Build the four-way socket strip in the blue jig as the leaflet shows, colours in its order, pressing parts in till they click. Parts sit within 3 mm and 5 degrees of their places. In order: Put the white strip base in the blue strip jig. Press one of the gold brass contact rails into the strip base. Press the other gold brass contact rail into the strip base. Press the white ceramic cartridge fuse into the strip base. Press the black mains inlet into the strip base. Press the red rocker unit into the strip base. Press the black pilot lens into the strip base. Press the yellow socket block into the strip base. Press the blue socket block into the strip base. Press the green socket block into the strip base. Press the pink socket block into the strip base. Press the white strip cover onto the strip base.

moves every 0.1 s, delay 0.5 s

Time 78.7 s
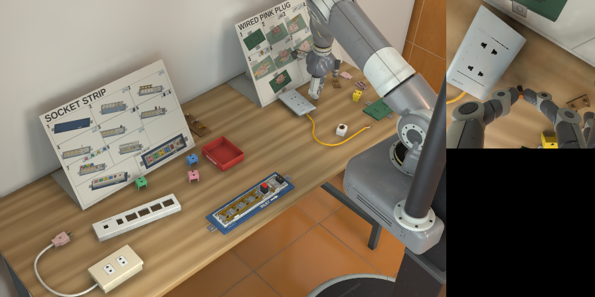C543 R578816661502600504542496591004t500486675i530612667m500513678r470612667e563684582

R479497449500484499500
R479499449499484500500
R479500449499485500500i500497501e500482471
R480500450500485499500e499484470
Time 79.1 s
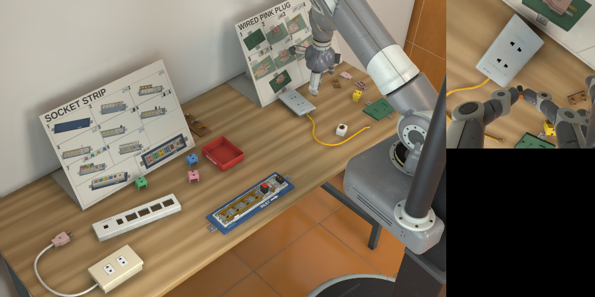C543 R573806650501600505528495596004t500486675i530602673m500513678r470602673e563671570

R479500449500484499500e501484472
R479500449500484500500e503485473
R479501449500485500500
R479500449499485500500
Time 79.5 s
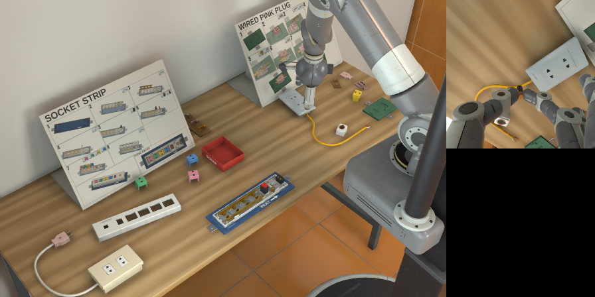C543 R563805627500600506504494600004t500486675i530597675m500513678r470597676e563660556

R479500449499484500500
R479500450500484500500
R479501450500485500500
R479502450500485500500
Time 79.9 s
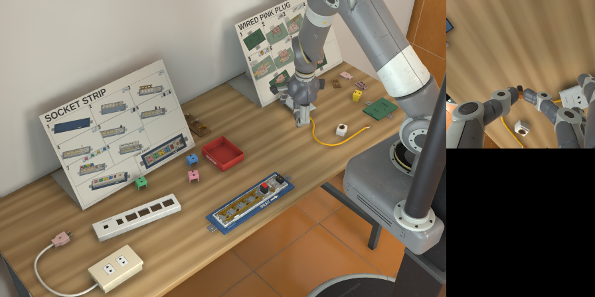C543 R554805604499600507480493598004t500486675i530595676m500513678r470597676e564653543

R481504454500485500500
R483507459500487500500
R487512469499491500500
R491515479499494501500
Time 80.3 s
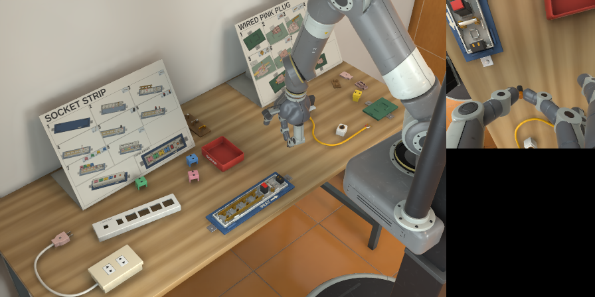C543 R544805582497600507457493590004t500486675i530595676m500513678r470597676e566649532

R496514491
R500511498
R500506500
R500502500
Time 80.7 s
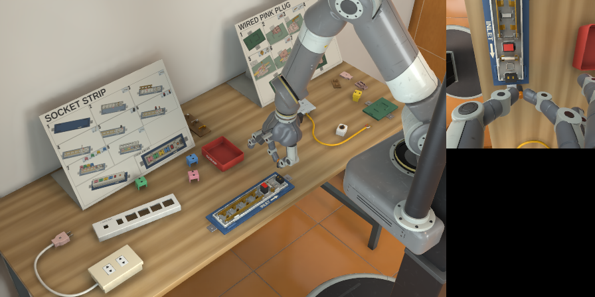C543 R536807564496600507440492580004t500486675i530595676m500513678r470597676e564649525

hold
hold
R500503500
R501506500
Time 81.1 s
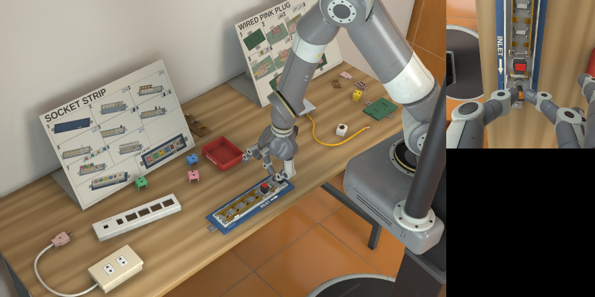C543 R534813558495600506436492576004t500486675i530595676m500513678r470597676e560652527

R501508500
R500507500
R500506500501500501500
R500505500
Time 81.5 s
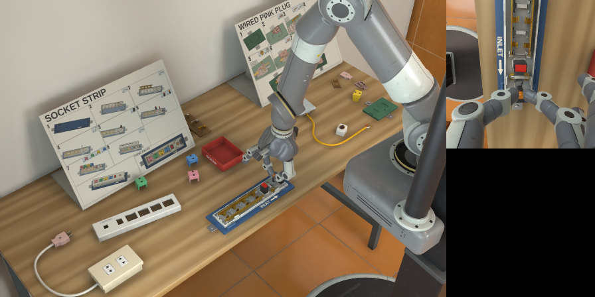C543 R534813558495600506436492577004t500486675i530595676m500513678r470597676e560652528

R500504500
R500505500
R500506500
R500507500
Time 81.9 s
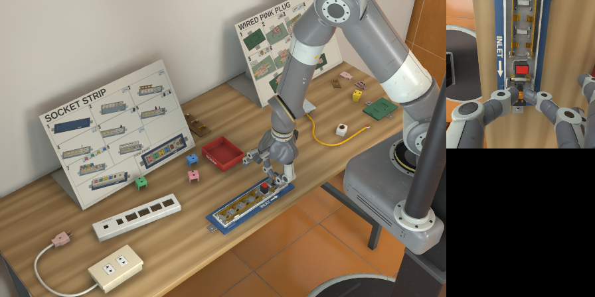C543 R534817558495600506436492576004t500486675i530595676m500513678r470597676e558654531

hold
R500506501
hold
hold
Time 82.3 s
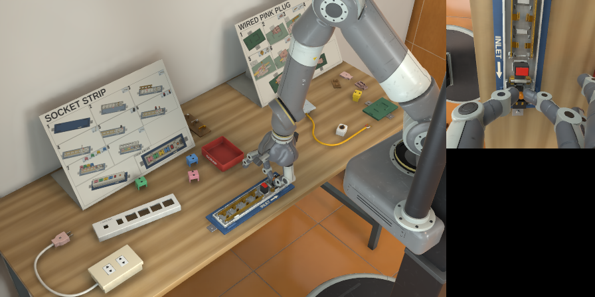C543 R534818558494600507436491577003t500486675i530595676m500513678r470597676e558655532

R500501500
R500496500
R500497500
hold
hold
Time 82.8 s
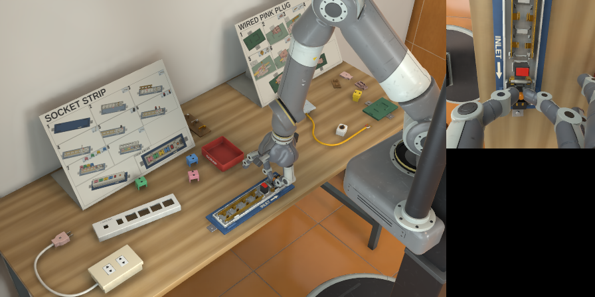C543 R534818558494600507436491576003t500486674i530595676m500513677r470597676e558655533

R500502500t500510496m500484493
R500503500t500503499m500494498
R500502500t500499500m500501500
Rt500498500m500502500
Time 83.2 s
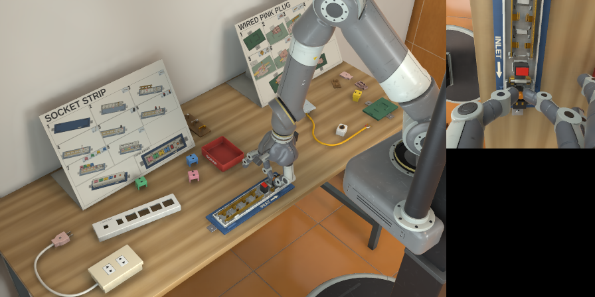C543 R534817558494600507436491577004t500485675i530595676m500513678r470597676e558654531

Rt500497500m500503500
Rt500496500m500504500
Rt500492500i500514492m500508500r500513492
Ri500517491m500506500r500517490
